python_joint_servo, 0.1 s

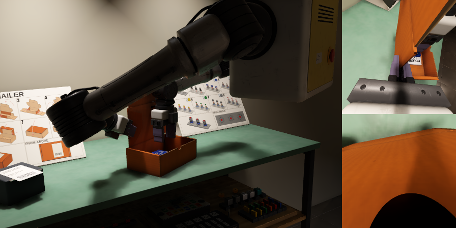R joints 70 29 -96 105 69 -78 78, 450 -75 98, 0 3 -100, 2 -100 -3, 63. L joints 55 35 -77 89 116 -44 -68, 518 34 136, -5 -86 -50, -100 6 0, 5. Torso joints 401. Base. Camera -285 900 442, 57 -79 -21, -81 -58 -2
right.servo_j([1.230, 0.501, -1.684, 1.835, 1.212, -1.365, 1.363])
right.gripper.move(0.063)
left.servo_j([0.965, 0.606, -1.337, 1.558, 2.016, -0.769, -1.181])
left.gripper.move(0.005)
torso.move(0.401)
base.move(0.000, 0.000, 0.000)

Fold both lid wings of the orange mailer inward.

right.servo_j([1.235, 0.640, -1.652, 1.916, 1.284, -1.267, 1.119])
right.gripper.move(0.060)
left.servo_j([0.965, 0.606, -1.336, 1.559, 2.017, -0.768, -1.180])
left.gripper.move(0.001)
